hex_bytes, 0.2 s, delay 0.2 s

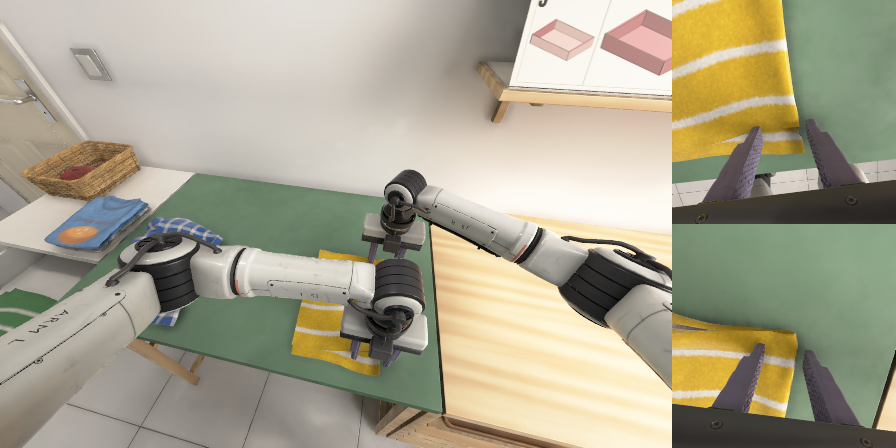R 121 535 375, -3 100 4, 98 4 -21, 47. L 70 535 162, -3 100 0, 98 3 -21, 53. Base. Head 0 45. Camera 1336, 0 71 71, 100 0 0

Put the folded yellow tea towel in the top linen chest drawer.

7FF80180D800800800A177FE80180D800800800961800800800800800
